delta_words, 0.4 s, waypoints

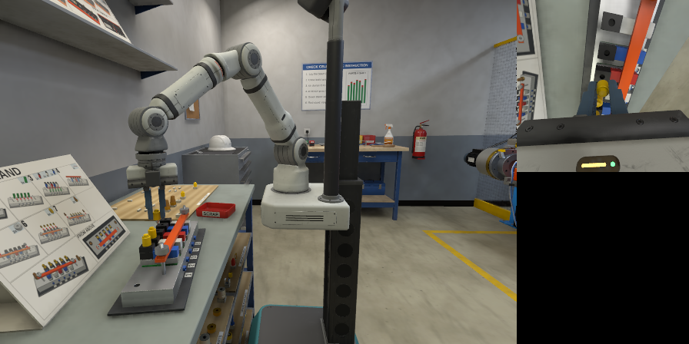R -257 216 648, 0 100 0, 94 0 34, 17. Base. Camera 347, 0 18 98, 100 2 0

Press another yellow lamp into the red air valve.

R left 2 down 19 near 1 close 9 B500500500
